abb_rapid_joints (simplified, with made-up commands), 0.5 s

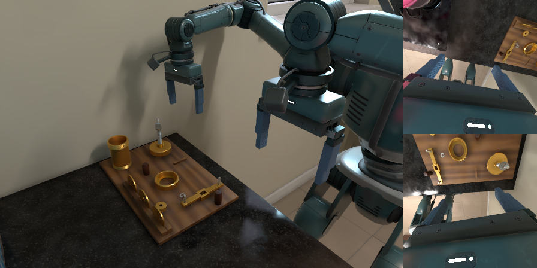R joints 17 111 -13 109 115 -85 7, 339 -450 222, 2 9 -100, 11 -99 -9, 110. L joints 116 8 -89 82 -64 98 -104, 416 -31 308, 0 0 -100, 0 -100 0, 110. Torso joints 374. Base. Camera 758 184 586, -51 -68 -52, -80 60 -1
T_ROB_R: MoveAbsJ [16.6,110.8,-13.5,109.4,115.1,-85.0,6.8], v10, fine, tool0;
T_ROB_R: g_MoveTo 110.0;
T_ROB_L: MoveAbsJ [116.4,8.0,-89.2,82.3,-64.5,97.6,-103.8], v10, fine, tool0;
T_ROB_L: g_MoveTo 110.0;
Set_torso [374.3];
Set_base [0.0,0.0,0.0];

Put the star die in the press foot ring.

T_ROB_R: MoveAbsJ [36.6,98.3,-29.1,109.9,110.4,-91.1,-5.4], v200, fine, tool0;
T_ROB_L: MoveAbsJ [116.5,7.9,-89.1,82.0,-64.4,97.8,-103.9], v10, fine, tool0;
Set_torso [372.7];
Set_base [-0.1,0.0,0.0];
